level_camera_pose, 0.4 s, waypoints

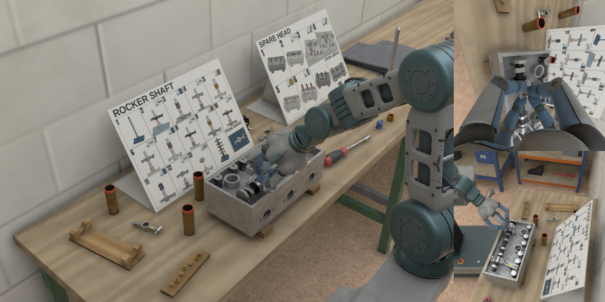R 76 737 978, -46 79 41, 5 -44 90, 9, tips 0 -19 157, 10 0 151, 0 9 152, -21 0 157. Base. Camera 908, -1 57 82, 100 1 0
R519684494454579541505456590009t500500500i500500500m500500500r500500500 B500500500

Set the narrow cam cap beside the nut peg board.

R519682494454579541505456590000t500515492i490500494m500490494r524500486
